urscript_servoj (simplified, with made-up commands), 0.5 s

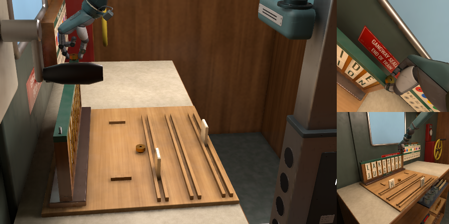R joints -84 70 53 19 -8, 133 762 207, 8 1 -100, 0 100 1, 10, tips 15 29 124, 15 64 125, 6 44 70. Torso joints 866. Base. Camera -1088 667 597, 89 -15 -43, -15 -99 3
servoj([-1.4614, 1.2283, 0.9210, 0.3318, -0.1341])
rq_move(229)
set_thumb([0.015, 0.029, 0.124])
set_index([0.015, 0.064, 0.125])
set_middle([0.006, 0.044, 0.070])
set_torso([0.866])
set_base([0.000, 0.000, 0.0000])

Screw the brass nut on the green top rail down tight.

servoj([-1.4235, 1.1535, 1.2861, -0.2143, 0.9138])
rq_move(255)
set_thumb([0.017, 0.045, 0.119])
set_index([0.017, 0.049, 0.120])
set_middle([0.006, 0.044, 0.065])
